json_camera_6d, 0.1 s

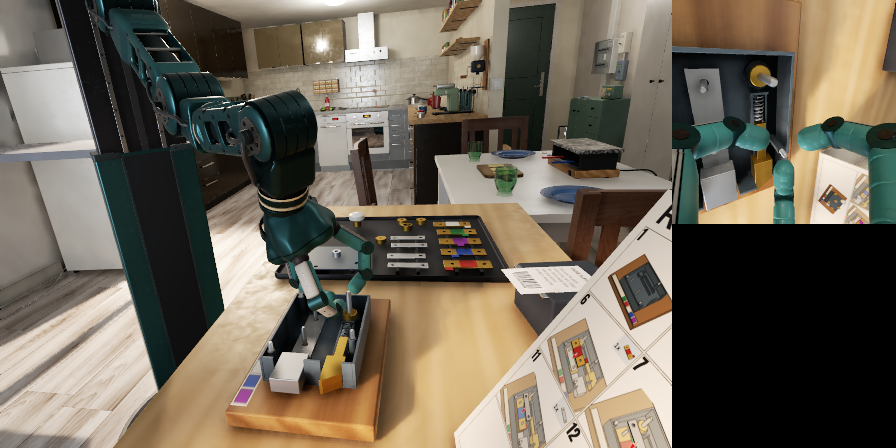R 12 104 506, 51 83 23, 66 -21 -72, 28, tips 0 -23 136, 19 11 136, -19 11 136. Base. Camera 1154, -7 -94 -33
{"arm": {"position": [0.012, 0.104, 0.506], "rotation": [0.544, -0.523, 0.656, 0.664, -0.209, -0.718], "gripper": 0.028, "thumb": [0.000, -0.023, 0.136], "index": [0.019, 0.011, 0.136], "middle": [-0.019, 0.011, 0.136]}, "base": [0.000, 0.000, 0.000]}

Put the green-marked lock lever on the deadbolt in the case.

{"arm": {"position": [0.004, 0.097, 0.490], "rotation": [0.414, -0.485, 0.770, 0.780, -0.247, -0.575], "gripper": 0.046, "thumb": [0.000, -0.032, 0.137], "index": [0.027, 0.016, 0.136], "middle": [-0.027, 0.016, 0.137]}, "base": [0.000, 0.000, 0.000]}
